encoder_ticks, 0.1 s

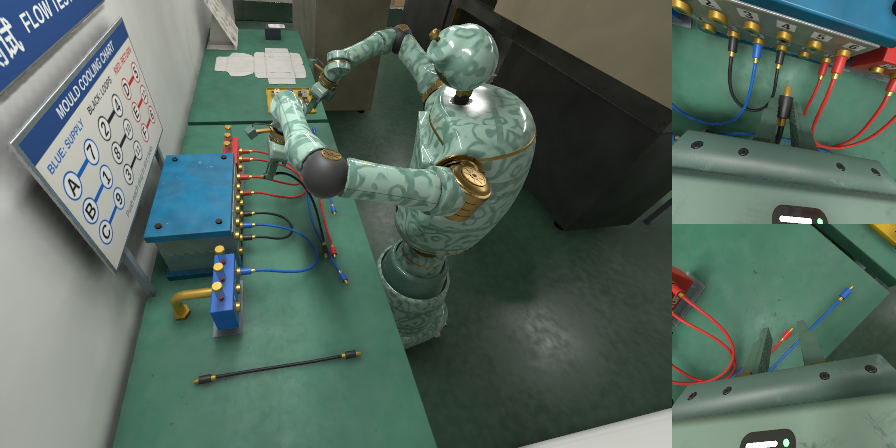R joints 129 60 -119 117 -130 87 -129, 529 -315 207, 45 -13 -88, -29 -96 0, 34. L joints 112 22 -100 91 -127 103 -123, 567 104 199, 28 11 -95, 36 -93 -1, 17. Torso joints 293. Base. Camera 310 799 790, 4 -67 -74, -98 -15 9
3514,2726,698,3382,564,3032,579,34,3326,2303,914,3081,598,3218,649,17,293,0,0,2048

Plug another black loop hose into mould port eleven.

3514,2727,698,3381,564,3031,578,34,3274,2264,890,3048,538,3157,699,0,293,0,0,2048
